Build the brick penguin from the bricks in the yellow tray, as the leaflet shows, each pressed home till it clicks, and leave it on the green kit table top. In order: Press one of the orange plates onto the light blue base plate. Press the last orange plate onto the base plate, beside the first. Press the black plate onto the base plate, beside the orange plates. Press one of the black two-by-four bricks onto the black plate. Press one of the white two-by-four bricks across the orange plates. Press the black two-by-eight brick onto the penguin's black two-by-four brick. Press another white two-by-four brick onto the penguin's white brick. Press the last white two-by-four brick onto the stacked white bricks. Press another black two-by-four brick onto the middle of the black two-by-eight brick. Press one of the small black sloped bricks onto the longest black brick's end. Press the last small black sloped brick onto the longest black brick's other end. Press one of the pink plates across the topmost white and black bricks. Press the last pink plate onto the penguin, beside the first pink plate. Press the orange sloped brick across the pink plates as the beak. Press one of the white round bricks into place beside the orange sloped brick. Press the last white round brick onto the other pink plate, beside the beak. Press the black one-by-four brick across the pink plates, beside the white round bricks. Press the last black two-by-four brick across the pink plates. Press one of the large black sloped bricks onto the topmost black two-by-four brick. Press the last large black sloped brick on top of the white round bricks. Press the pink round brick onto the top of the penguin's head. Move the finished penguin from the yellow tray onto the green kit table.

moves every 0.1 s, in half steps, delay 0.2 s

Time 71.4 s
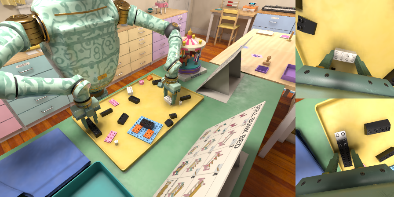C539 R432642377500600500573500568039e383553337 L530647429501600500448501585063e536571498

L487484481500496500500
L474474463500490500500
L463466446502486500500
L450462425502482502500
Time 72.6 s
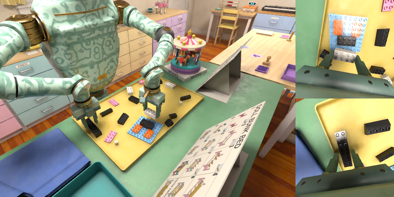C539 R432642377500600500573500568039e383553337 L502634386500600501420499560063e522566457

L469510456498488498500
L483522475
L493532490498498500500
L500530498
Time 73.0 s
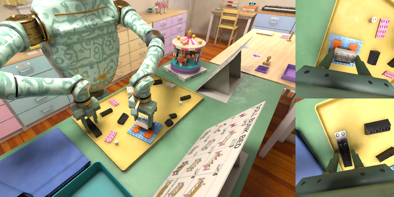C539 R432642377500600500573500568039e383553337 L494635373500600500414500551063e508566443

L500522500
L500510500
hold
hold
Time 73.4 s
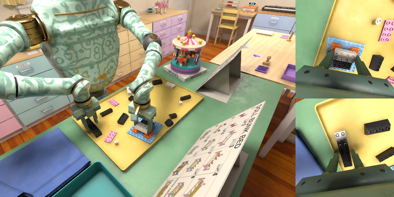C539 R432642377500600500573500568039e383553337 L494641372500600500414500550063e505570442

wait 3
R498510502 L504502508
R498518504 L509504516
R498522502 L507506512
R498520502 L502504506
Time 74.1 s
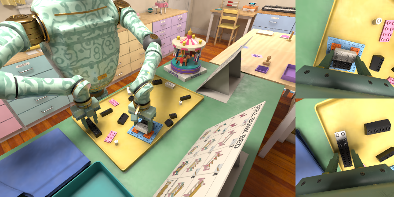C539 R431643378500600500573500568039e383553337 L494641373500600500414500550063e505570442

R500512502 L498506500
R500506502500500498461 L500508500
L500510500
L500514500
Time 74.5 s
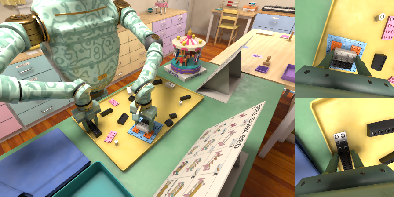C539 R431647378500600500573500568039e384556337 L495643374500600500414500550063e506571444

R500500498 L500520500
L500522502
L500522502
hold
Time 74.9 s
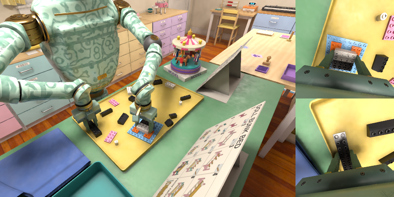C539 R431647378500600500573500568030e384556337 L495644374500600500414501551063e505572443

hold
hold
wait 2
R504502496
hold
